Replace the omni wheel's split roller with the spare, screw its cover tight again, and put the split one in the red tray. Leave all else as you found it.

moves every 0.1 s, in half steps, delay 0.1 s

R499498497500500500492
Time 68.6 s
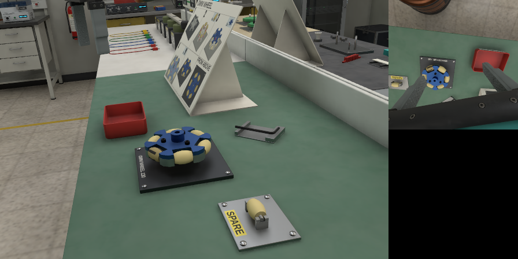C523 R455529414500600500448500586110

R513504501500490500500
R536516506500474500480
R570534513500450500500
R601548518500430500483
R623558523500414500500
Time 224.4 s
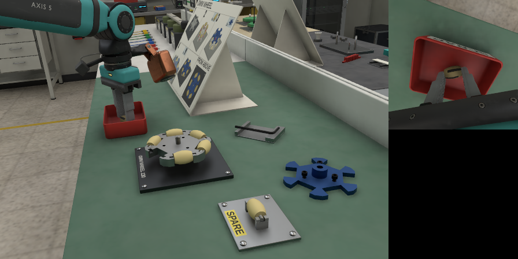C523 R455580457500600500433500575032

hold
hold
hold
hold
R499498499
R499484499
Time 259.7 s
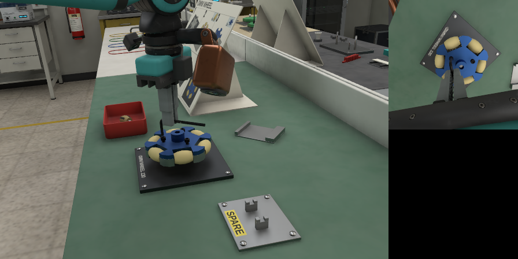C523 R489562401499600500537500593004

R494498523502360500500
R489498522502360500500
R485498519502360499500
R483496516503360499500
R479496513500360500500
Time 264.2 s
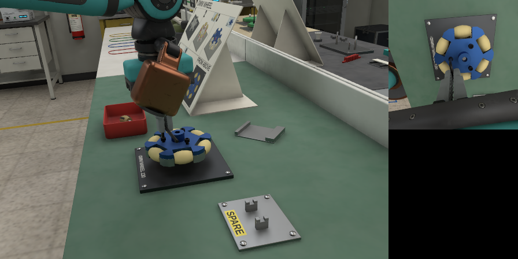C523 R485564398500600501597500526004

R475498502500630502500
R476498507500630502500
R480498511500616502500
R486498509501578502500
hold
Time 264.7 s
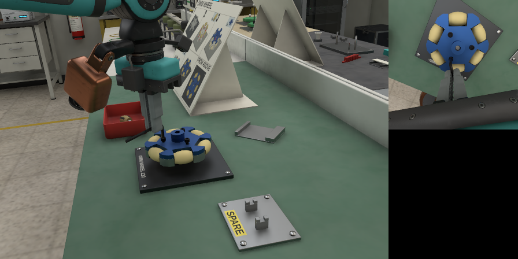C523 R481564399500600500577500436004

hold
hold
hold
R500492497501484499500
R503486494501464499500
R509484492501430499500
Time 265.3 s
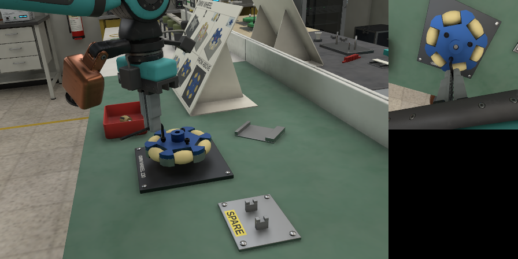C523 R480564399500600500572500431004

R514490491500402500500
R519496492500380500500
R523498497499372498500
R523496501500368498500
R522498505500368498500
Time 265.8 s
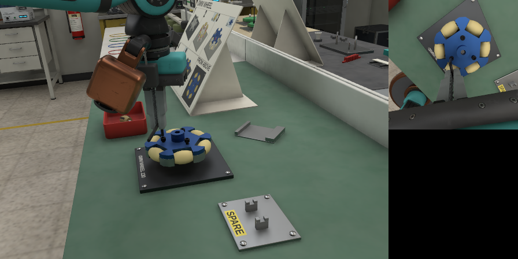C523 R484562398499600501600501496004

R519498509500366498500
R516498513501366498500
R514496516501366498500
R511498520500364500500
R506498523500362500500
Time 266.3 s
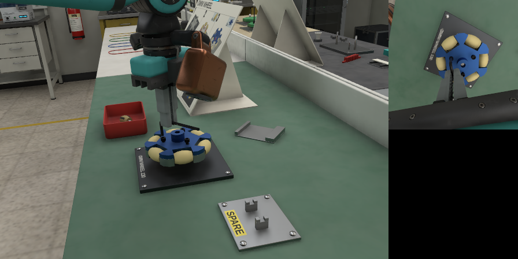C523 R488562400499600500556500583004

R501498523502362499500
R494496523502360500500
R489496522502360500500
R484498521500360500500
R483498516502360501500
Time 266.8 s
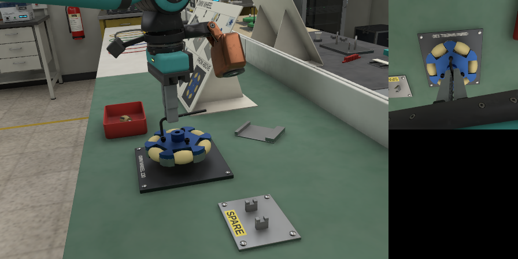C523 R489562405499600499455500589004

R480498512502360501500
R478498507501362502500
R474498502502364499500
R472496497502366500500
R474496493500368500500
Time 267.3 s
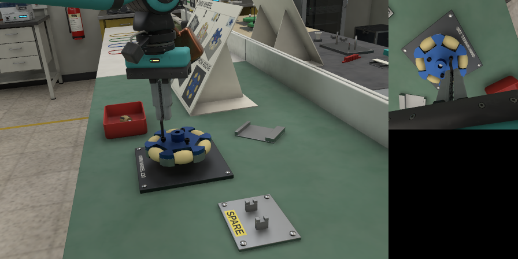C523 R484563408500600499400500505004

R478498488500368500500
R480500484500366500500
R484498480500370500500
R487496482500388500500
R493498486498412501500
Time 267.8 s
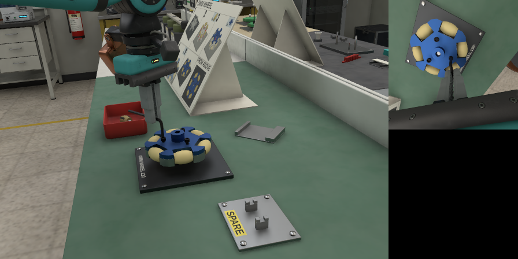C523 R480563406501600500443501418004

R496502491498442501500
R498504492500466500500
R499508496500490500500
R500508498500504500500
R500506500500508500500
